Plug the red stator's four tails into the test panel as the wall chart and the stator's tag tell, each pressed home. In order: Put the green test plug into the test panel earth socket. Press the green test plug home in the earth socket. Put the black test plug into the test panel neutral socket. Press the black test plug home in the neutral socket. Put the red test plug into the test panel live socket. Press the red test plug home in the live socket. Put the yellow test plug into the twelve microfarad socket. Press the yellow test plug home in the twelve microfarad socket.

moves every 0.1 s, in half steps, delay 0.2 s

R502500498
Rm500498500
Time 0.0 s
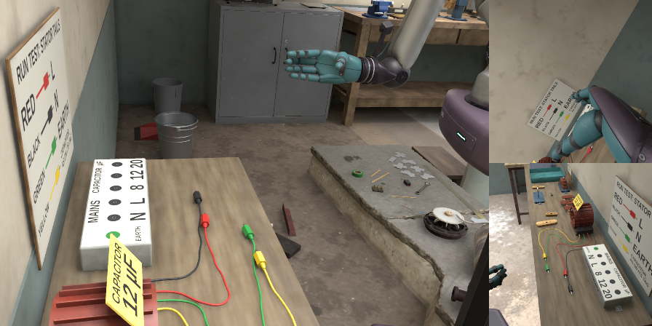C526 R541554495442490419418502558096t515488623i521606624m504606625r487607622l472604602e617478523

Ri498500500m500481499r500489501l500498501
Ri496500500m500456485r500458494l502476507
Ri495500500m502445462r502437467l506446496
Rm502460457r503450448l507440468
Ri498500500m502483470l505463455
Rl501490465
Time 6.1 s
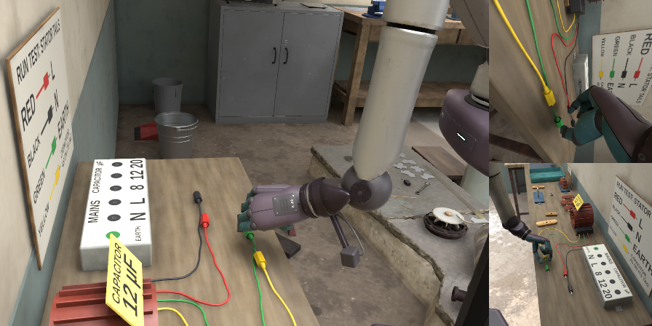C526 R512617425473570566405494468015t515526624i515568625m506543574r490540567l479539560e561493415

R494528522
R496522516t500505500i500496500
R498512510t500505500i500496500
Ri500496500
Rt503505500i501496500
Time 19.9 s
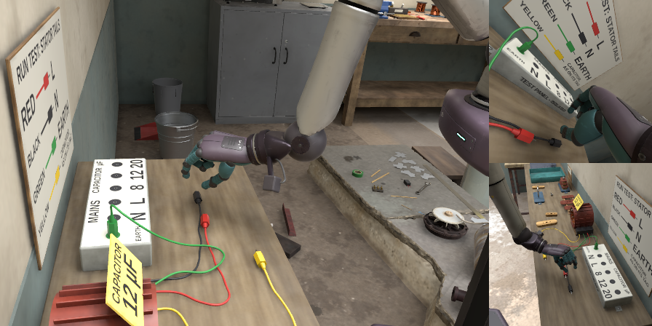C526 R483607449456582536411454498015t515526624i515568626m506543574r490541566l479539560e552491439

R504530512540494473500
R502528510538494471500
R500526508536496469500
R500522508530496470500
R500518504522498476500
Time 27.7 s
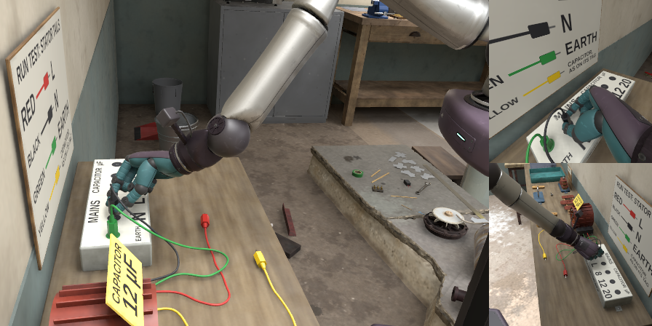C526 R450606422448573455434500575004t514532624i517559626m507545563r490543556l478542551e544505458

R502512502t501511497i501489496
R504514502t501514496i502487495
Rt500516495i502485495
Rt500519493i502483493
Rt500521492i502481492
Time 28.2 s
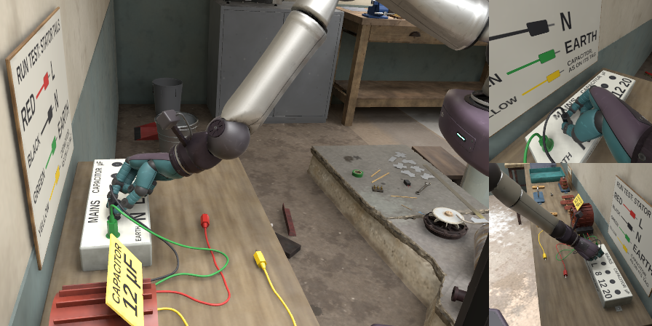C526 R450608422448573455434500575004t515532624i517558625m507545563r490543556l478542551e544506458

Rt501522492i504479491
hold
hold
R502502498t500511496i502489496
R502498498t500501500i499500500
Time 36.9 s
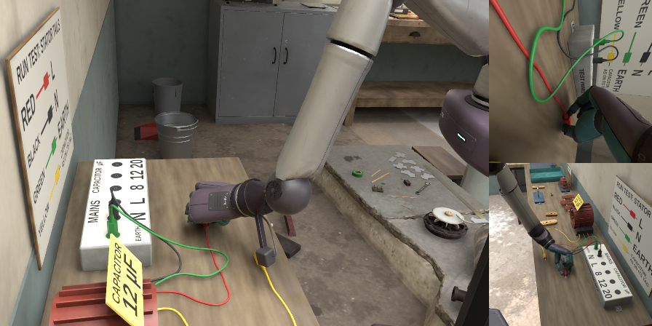C526 R488623438486569571401494487005t513532624i516559626m507544573r490540565l479539559e550505426

Rm500500497r500500497l501501498
R504498502m500500497r500500497l500500498
R504488502m500500497r500500497l500500498
R504474502498500502500
R502458502494500510500t503515496i503485495m500500497r500501497l500501498
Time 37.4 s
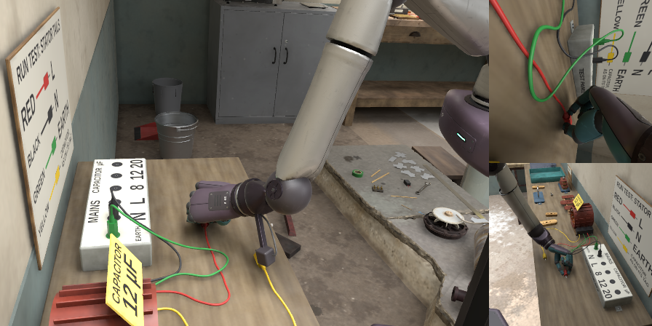C526 R488623438486569571401494487003t513533624i516559625m507544569r490540561l479540555e550505426

R500448504488502518500t501509498i502491497m500500497l500501498
R498446504480504528500t499508498i501493498m500500497r500501498l500501498
R494448506474504532500m500501497r500501498l500501498
R492450506469506534500
R486450508465506533500r499501499l500501499
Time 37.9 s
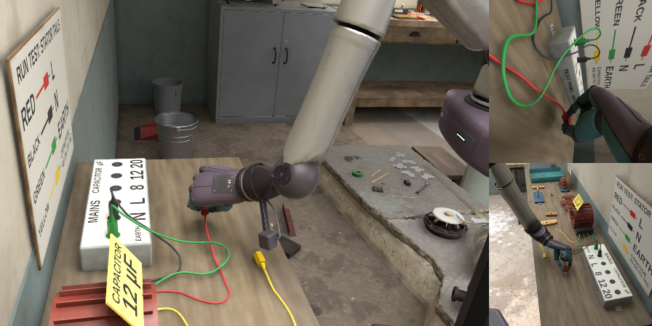C526 R487614439478573564403480490005t514531624i516558625m507544564r490541557l478541552e553497428

R482452506464508531500
R478454506462510529500
R476456508460512527500
R472458508460512525500
R468462507458514523500
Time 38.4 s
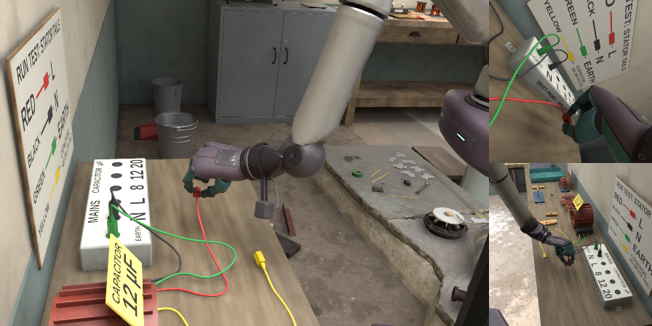C526 R483606439466581548408460502005t514531624i516558625m507545563r490542556l478542551e554492432

R466466505458514521500
R464468507458516519500
R462470507458516519500
R458472505458518517500
R458476505458518517500
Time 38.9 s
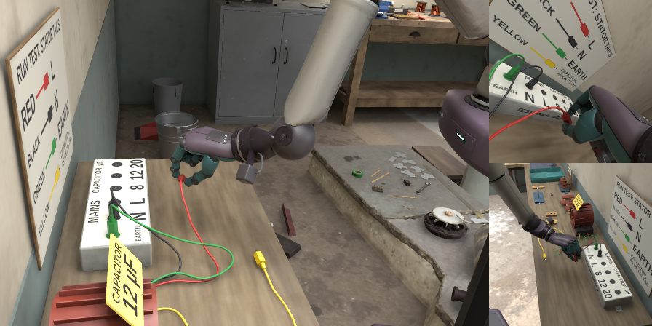C526 R476599439457586527417450524005t514531624i516558625m507545563r490542556l478542551e554488440

R456480503456518515500
R456484505456518515500
R456488505456518513500
R456492503454516513500
R454496503454514511500e485520544
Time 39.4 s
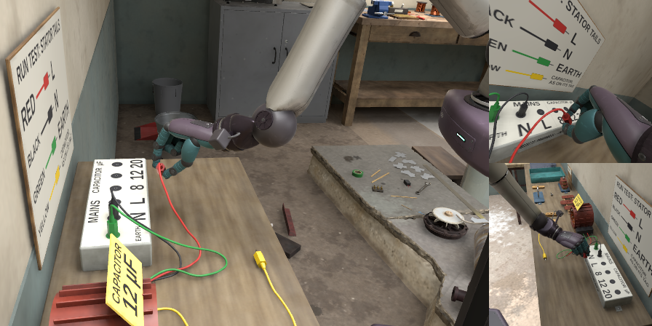C526 R466595439449586507427453549005t514531624i516558625m507545563r490542556l478542551e552488447

R454500501454514509500e485524546
R454504501452512507500
R454510499452512503500
R456514499452510501500
R460518497454508499500r500501500
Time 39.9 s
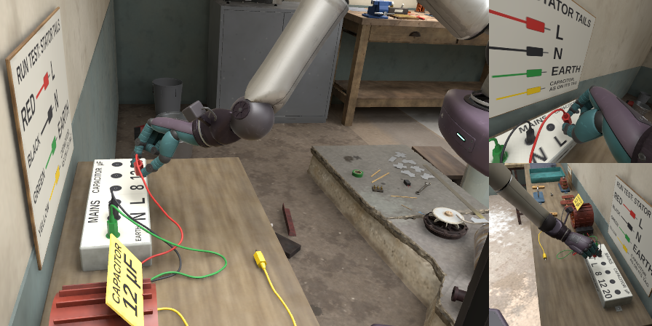C526 R456595438443581485436468570005t514531624i516558625m507545563r490542556l478542551e550492456

R466520497456506497500t500510497i502491497
R474520498462506495500t500509498i502492498
R480520496468504496500i501492498
R486516496478502496500
R490514496486500498500
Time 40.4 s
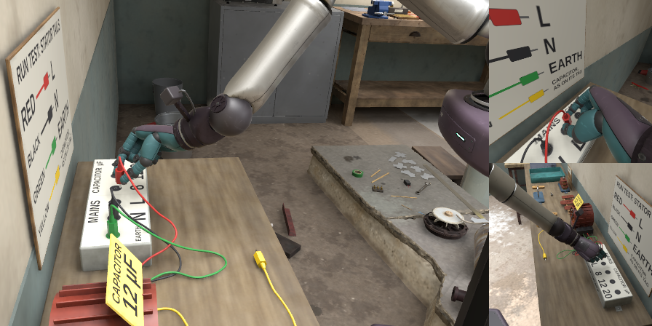C526 R448599436443574464440492579005t513532624i517558626m507545563r490542556l478542551e547499463

R496508498i501492497
R498504500
hold
hold
hold
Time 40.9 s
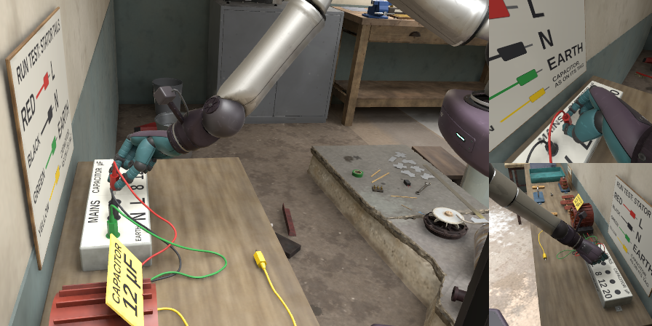C526 R446601435444572458440500580005t513531624i516558625m507545563r490542556l478542551e546502466

R502508502
R502516502
R502520502
R502520502
R502518502
R502516502
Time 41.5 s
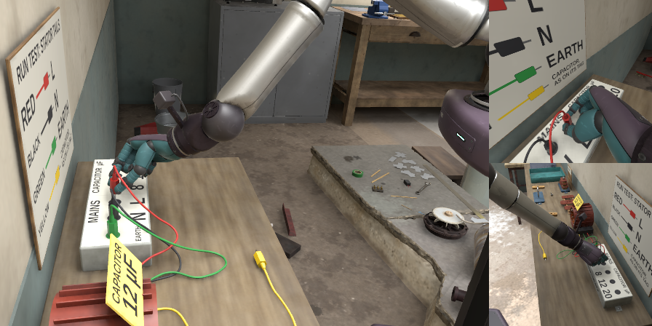C526 R446604435444572458440500580005t513531624i516558625m507545563r490542556l478542551e545504466

hold
R502504502
hold
Rt501511496i501492497
Rt501513496i502490497
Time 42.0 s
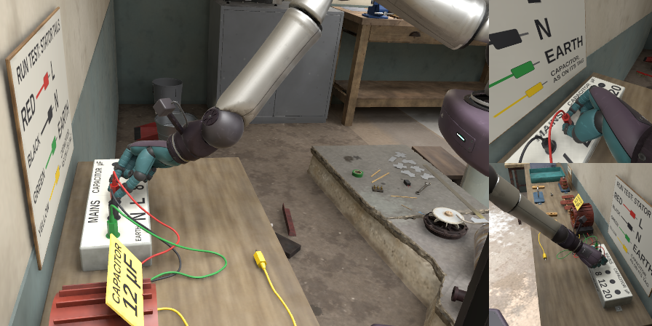C526 R446606435444572458440500580005t513531624i516558625m507545563r490542556l478542551e544506465

Rt501515495i502488496
Rt502518494i503484494
R502506502t502521492i503481492
R502510502t502522491i503480491
R504514502t502523492i503479492
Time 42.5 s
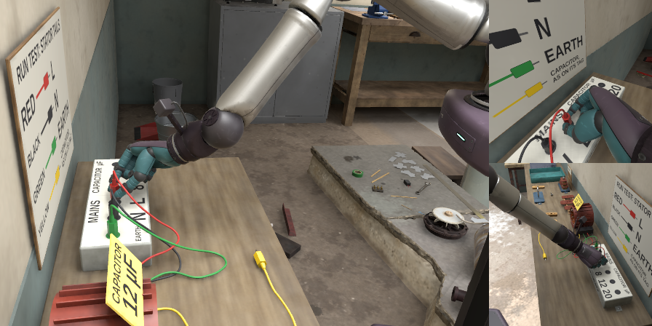C526 R446607435444572458440500580004t513532624i516558625m507545563r490542556l478542551e544506466

R504514500
R504512500
hold
hold
R502502500t501516495i501485494
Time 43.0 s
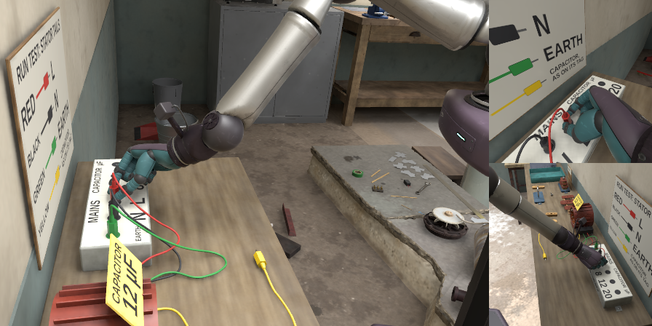C526 R446608435444572458440499580003t514533624i518558626m507545563r490542556l478542551e544508466

R504500500t500505499i500495499
R504498500t500499500i500501500
R502494500t500497500i500503500
R502486500t500495500i500506500m500500501
R502476500i499506499m500499505r500498503l500499501
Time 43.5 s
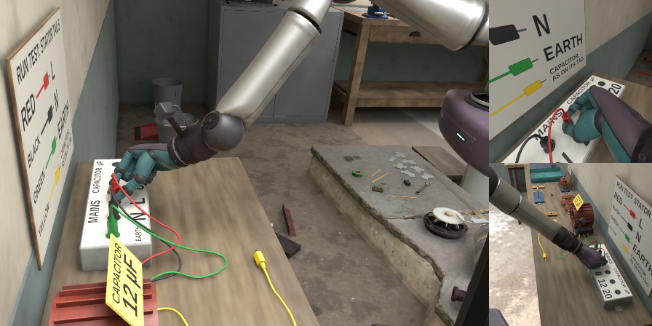C526 R447608435444572458440500580005t514532624i517559626m507545563r490542556l478542551e544507466

R502468500t501499500m500498507r500498506l501498505
R502468502t501506500i499494500m499499510r500498509l501497509
R502474502i499497500
Rt500505500i499495500r500500504
R502492502t500504500i500494500
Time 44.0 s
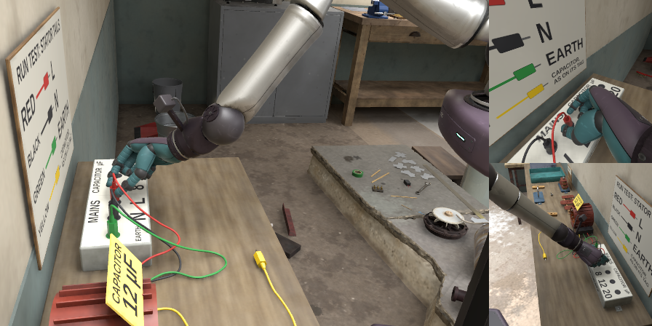C526 R447604435444572458440500580009t515529624i516564626m507543570r490540562l479539556e545504465

Rt500504500
R502500502t500504500i501493500
R502504502t500505500i501494499
R504508500t500503499i501494498l500500499
R504512500t500508497i501491496m500500497r500500497l500500498
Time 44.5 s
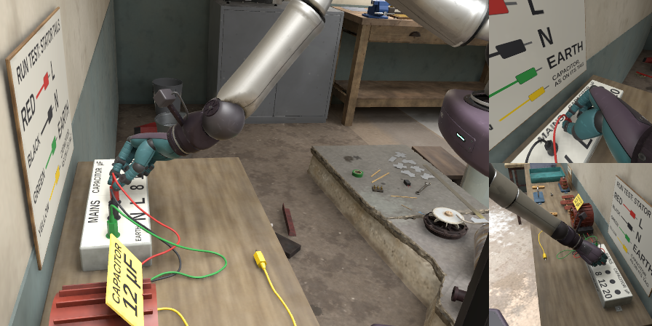C526 R447602435444572458440500580000t515536625i516556627m506543574r490540566l479539560e546503465

R506518498t500513495i502487495l501500497
R508522498t500514495i502487495m500500497r500500497
R508526498t500514495i502486495m500500497r500500497l501501497
R508530496m500500497r500500497
R508530496500500496500m500500497r500500497l500500498
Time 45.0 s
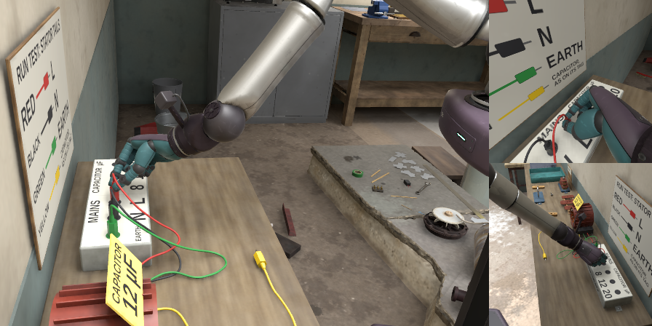C526 R447603435444571459440499580000t516537624i516554625m506544571r490540563l479539557e545504465

Rm500500497r500500497l500500498
R506516496
R504510498t500513495i502486494m500500497r500501497l500501498
R504508498
Rm500500497l500501498
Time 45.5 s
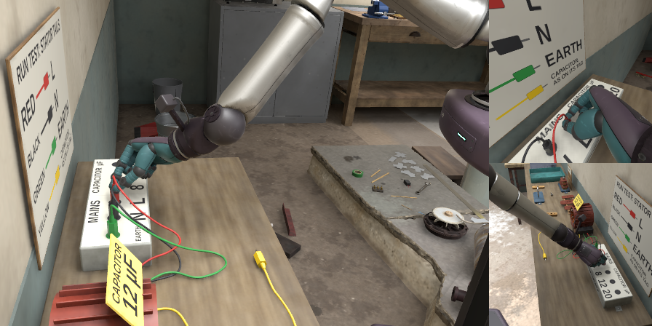C526 R447604435443571459440499580000t516537624i516554626m506544567r490540559l479539554e545505465

hold
Ri502487495m500501498r500501499l500501499
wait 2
R504502498t500507498i501493497
R504496500t500499500i500499500m500499500r500499500
R510490504t500498500i500502500
R520484512t500496500i500503500
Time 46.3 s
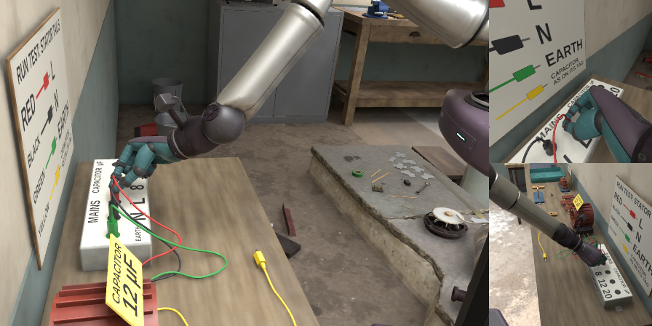C526 R447604435444572459440499580000t516536624i516554625m506545563r490542556l478541551e545504465

R532478520t500490500i499512499m500500502r500499502l500499502
R544472529t500492500i499513499m500500504r500499504l501498503
R562468527506500502500t499495500i499509500m500498506r499501506l501498505
R578462521514498504500t499498500m500499507r500500505
R590466501526494506500m500500504
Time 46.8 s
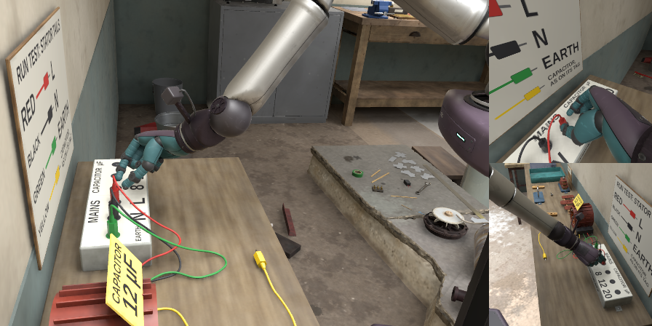C526 R451601438445572459440500580012t516528624i516565625m506544565r490540558l478540553e547500468

R596474483536492507500m500501504r500500502l500500502
R595484467542490505500r500500502e513466450
R591492457546490503500r500500502l500500502e507476436
R587498451548488501500m500500502r500500502l500500502e505484430
R583500449548486499500
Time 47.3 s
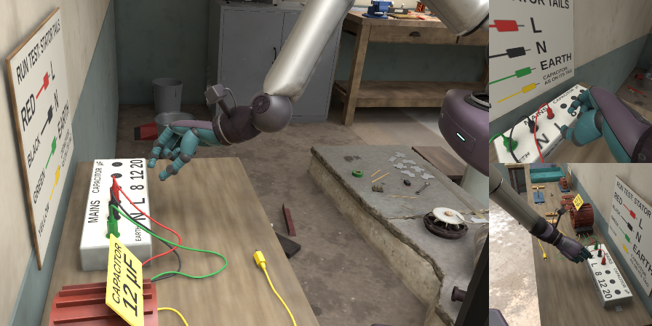C526 R468596438443577470437484576015t515526624i515568625m506543572r490540564l479539558e552489465

R579504449548484497500
R575506449548484493500
R571508449548482491500
R567510449546480491500
R565512451544478489500
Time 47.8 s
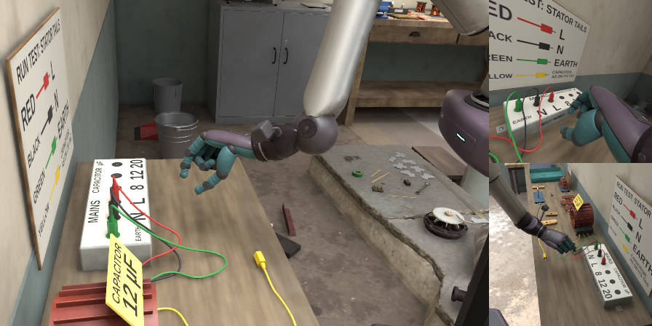C526 R486597428447584494429459558015t515526624i515568625m506543574r490540566l478539559e554486448

R561514453544478489500
R559516455544478487500
R557518455544478487500
R555520455542478487500
R553520457542478487500
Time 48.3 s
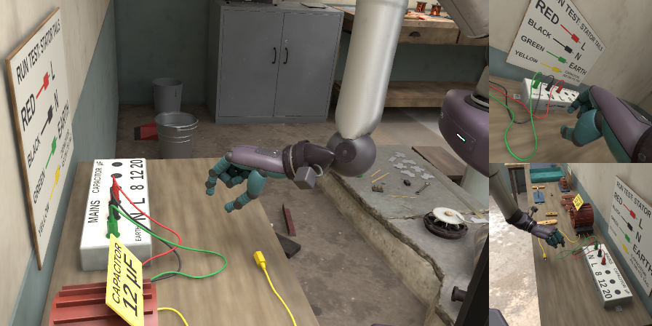C526 R497599419452587512420451534015t515526624i515568625m506543574r490540566l478539559e556486437

R549522459542480485500
R547524463544480483500
R543526465544482481500
R541528467542482481500
R536528469542484479500
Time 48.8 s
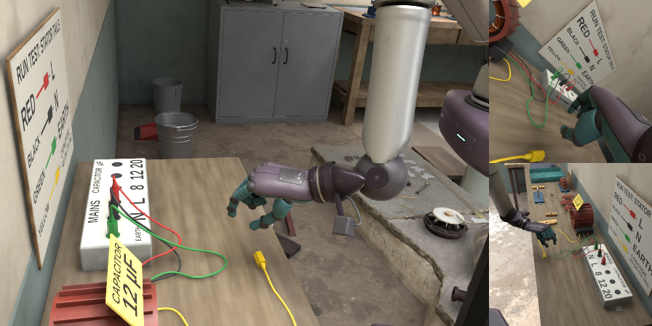C526 R508604411458585532412454507015t515526624i515568625m506543574r490540566l478539559e558489425

R532530471540486477500
R528534476540488473500
R524536480538488471500
R516534486534490471500
R510532492530492470500
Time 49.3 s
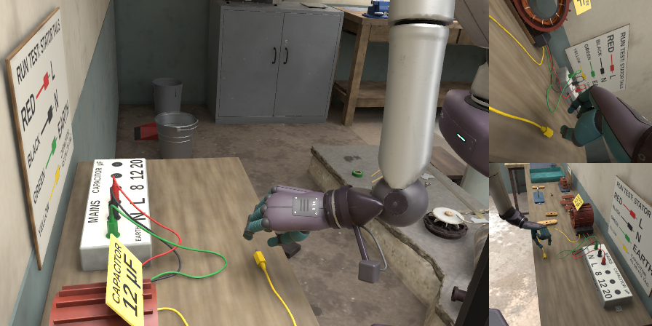C526 R516611405467577554406472483015t515526624i515568625m506543574r490540566l478539559e560494415

R506526498522494476500
R504518500516496482500
R502510502
hold
R502500502500500498500
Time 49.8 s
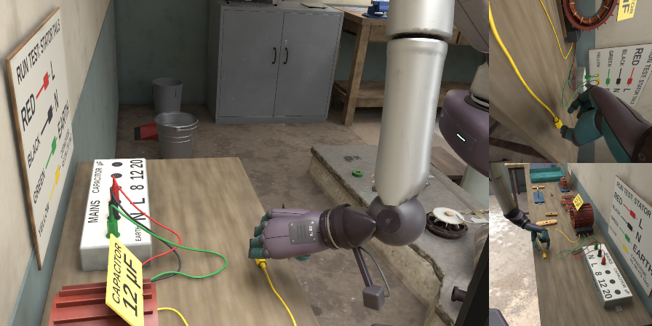C526 R517616404477571567404492475015t515526624i515568625m506543574r490540566l478539559e559498413

hold
hold
R498512516
R492524530
R489532538
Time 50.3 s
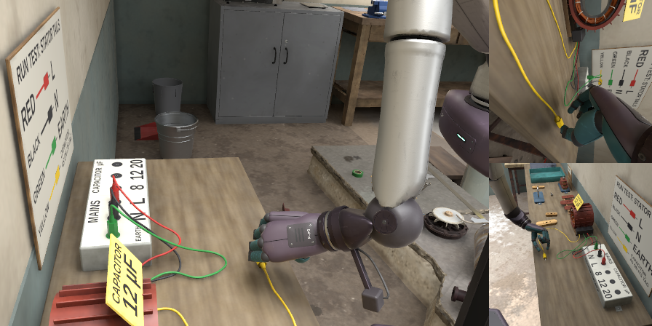C526 R517617404478571567403494475015t515526624i515568625m506543574r490540566l478539559e559498414

R491532534t500504500i500495500
R496528524
R498522516t500504500i500495500
R500514508500498500500t500504500i500494500
Ri500495500
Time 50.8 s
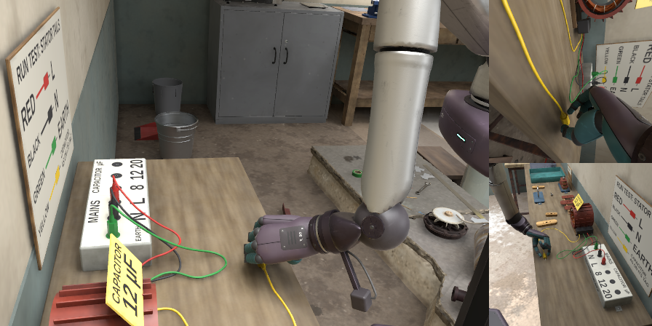C526 R516622410478571567403494475010t515529624i515565626m506543574r490540566l478539559e557502414

Rt503503501i501494500
Rt503505500i501493499
Rt503501500i501493499
R502506506t504508498i502490497m500500499r500500499
Rt504515495i503484494m500500497r500500497l501500497
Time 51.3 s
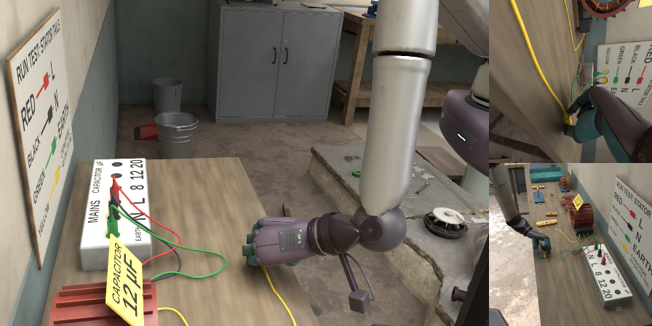C526 R515623410477570567404493474006t512531625i515561627m506543574r490540566l478539559e557503414

Rt505521493i504479491
Rt504519494m500500497r500500497
Rm500500497r500500497l501500497
R506500504m500500497r500500497
R506490504m500500497r500500497e498492510
R502470506498502502500m500500497r500500497l500500498
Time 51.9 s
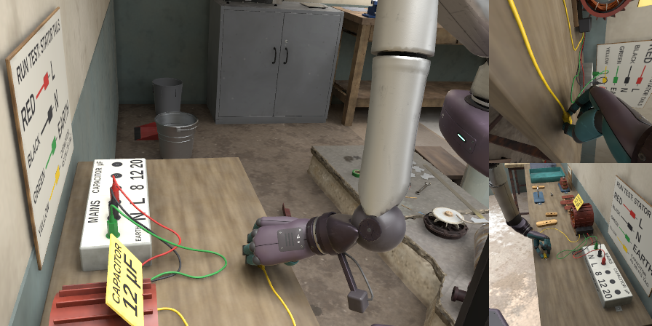C526 R515623410477570567404493474003t513533624i516559626m506543570r490540562l479539556e556503414

R496446510492502508500
R484430520484504516500t501514496i501487496m500500497r500501498l500501498
R474426530476506524500t500509498i500491498m500500497
R463432539470508530500r499501499
R455440547466510531500m500501498r499501499l500501499
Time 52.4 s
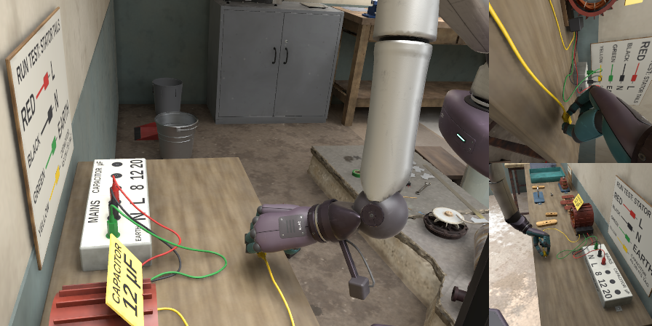C526 R513615412474573563404487476004t514532624i516558626m506544565r491540558l479540552e558495419

R451448551464512529500
R447454553462514527500
R445460555460516525500t500511497m500501500r500502499l500501500
R441464557458516523500
R439468557458518521500
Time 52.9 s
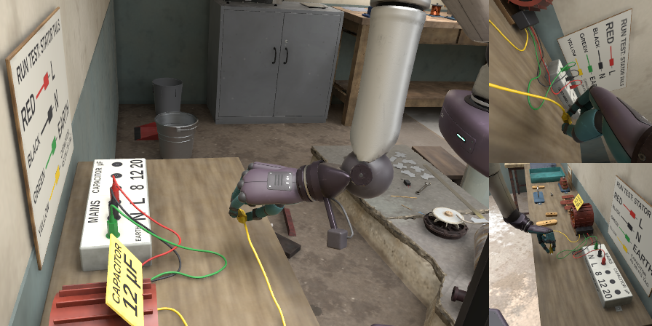C526 R504605420464580549407466488005t514531625i516558626m507545563r490541557l479541551e558488427

R439470557458520521500
R439474557458520519500
R437476559458522517500
R437480559458522517500
R435480557458522517500e487504568
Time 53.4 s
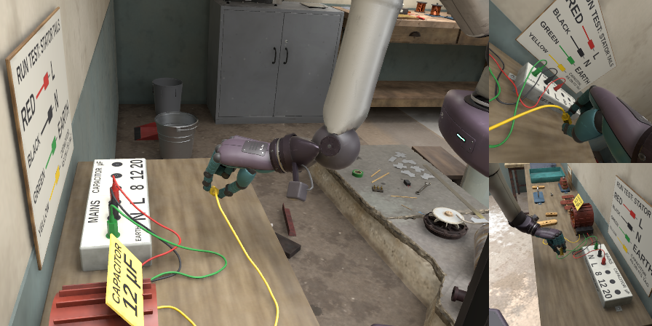C526 R490599431456586527414451515005t513531625i516558626m507545563r490543556l478542551e555485442

R437484557456522515500
R435486557456522515500
R435488559456522513500
R435490557456522513500
R433492557456520513500
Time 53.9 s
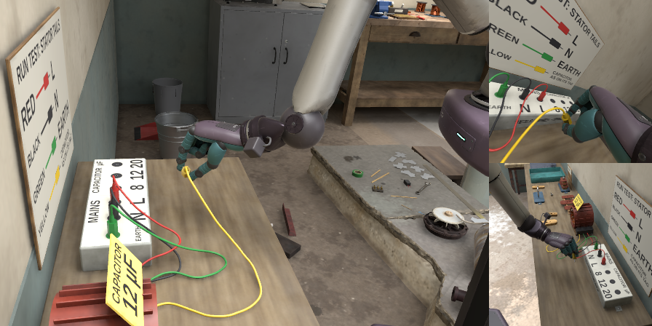C526 R477596441450586510423451540005t513531625i516558626m507545563r490543556l478542551e553486453

R433494555454518511500
R433498555454518509500
R431500555452516507500
R431504553452516505500
R429508551452514503500t500513496i502489496
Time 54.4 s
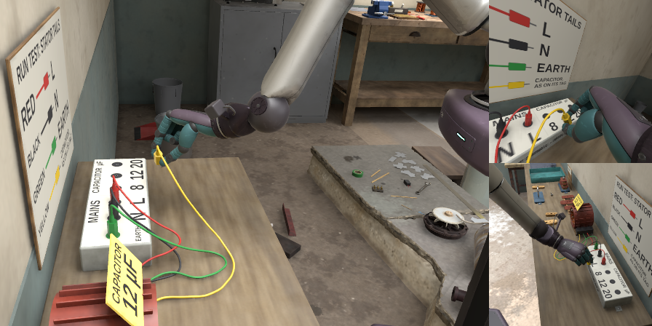C526 R461595452443582489435464567005t513531625i516558626m507545563r490543556l478542551e551491468

R433512547454512501500t500515495i502487495
R437516539456510499500t501516495i502486495
R446520529462506497500t502518494i503484494
R456524519468504496500t503519493i503482493
R468522511478504498500t503520493
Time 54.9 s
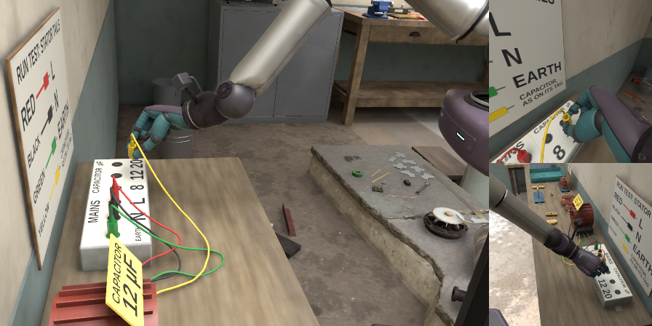C526 R448597460441575470442485580004t512532624i516558626m507545563r490543556l478542551e550497477

R478520504486502498500
R488514500t502517495i503484494l500500499
Rt502511497i502490497m500500499
Rt501509497i501492497
hold
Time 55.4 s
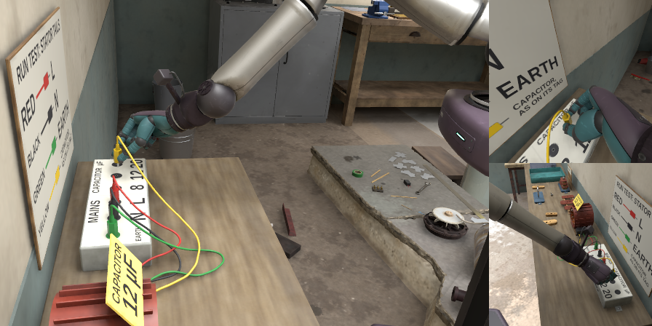C526 R441601461442571460443499582004t512532624i516558626m507545563r490543556l478542551e548504480

hold
Rt502510497
R502500500
R500506500
R498514500
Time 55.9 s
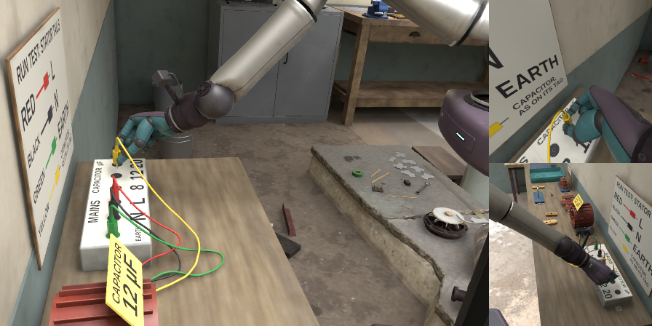C526 R441602461442571460443500582005t513532624i516558626m507545562r490543556l478542550e548505480

R498520500
R500520500
R502520500
R502516500
hold
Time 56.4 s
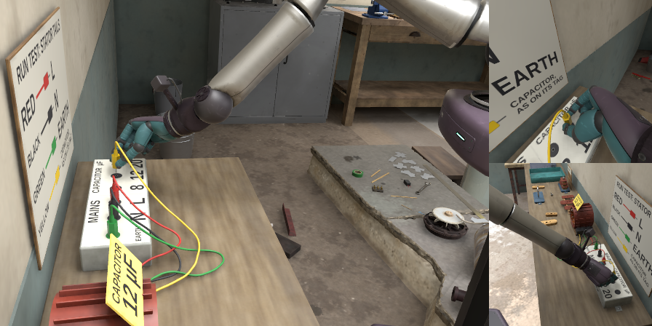C526 R440604461442571460443500582005t513532624i516558626m507545562r490543556l478542550e547508480

R502504502
hold
hold
hold
R502506500t500511497i502491497m500500501
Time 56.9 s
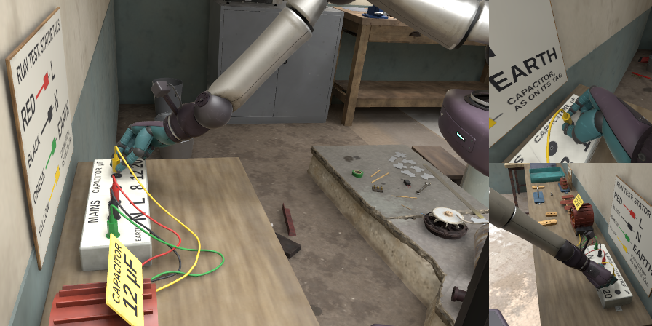C526 R440607461442571460443500582005t513532624i516558626m507545562r490543556l478542550e546509480

R502510500t500512497i502490497
R502514500t500514496i502488496
R502514500t501517495i502485495
Rt500518494i502483494
Rt501520493i503481493
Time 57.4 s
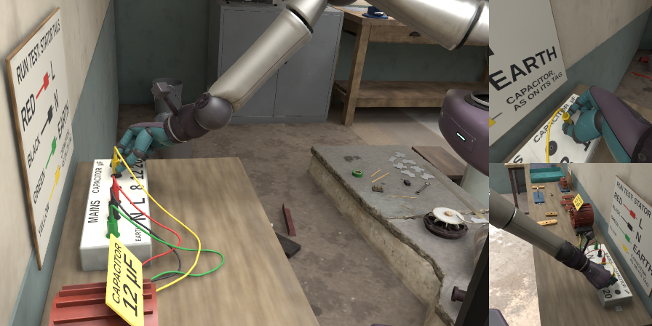C526 R440608461442571460443500582004t514532624i516558626m507545563r490543556l478542550e546511480

R504506500t501523492i504479491
Rt501524491i504478490
Rm500500499
Rt501523491i504479491
R504504500t500512496i502489496
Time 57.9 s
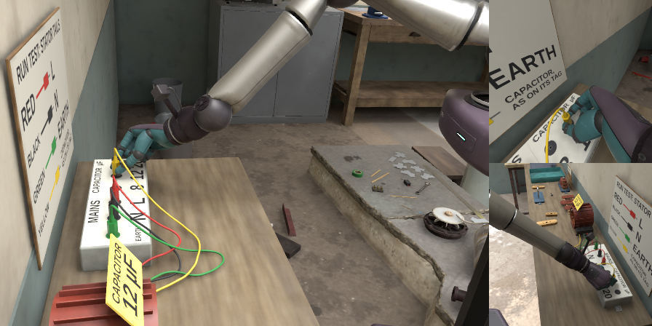C526 R440608461441570460443499582003t514533624i516557625m507545563r490543556l478542550e546511480

R504500498t500501500i499500500m500500501
R502498498t500498500i500502500
R502496498t500496500i499504500
R502488500t500496500i500504500
R502476500
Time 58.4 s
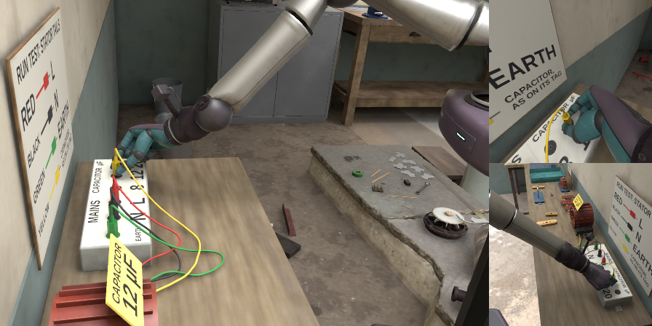C526 R440608461442571460443500582006t514531624i516559626m507545563r490543556l478542550e546511480

R502470500t500501500i499504500m500499503r500499502l500499502
R502468500r500497504l500499503
R502474500t501506500i500494500m499499510r500497510l501498509
R502480502t501506500i501494500
Ri501493500r500500505l501499505
